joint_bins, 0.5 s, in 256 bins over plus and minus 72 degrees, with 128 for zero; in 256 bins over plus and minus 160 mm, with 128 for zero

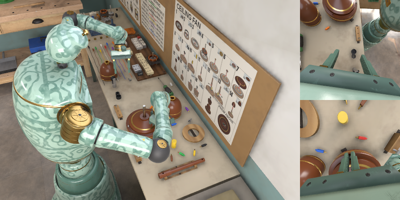R joints 75 31 -83 103 106 -110 -15, 450 -116 67, -1 0 -100, -85 -52 1, 8. L joints 121 75 -123 117 142 -80 129, 379 277 177, -13 -48 -87, -97 26 0, 66. Torso joints 312. Base. Camera 104 -901 1103, 25 67 -70, 93 -36 -1

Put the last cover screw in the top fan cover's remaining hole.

128 128 128 128 128 128 128 46 128 128 128 128 128 128 128 154 128 128 128 128
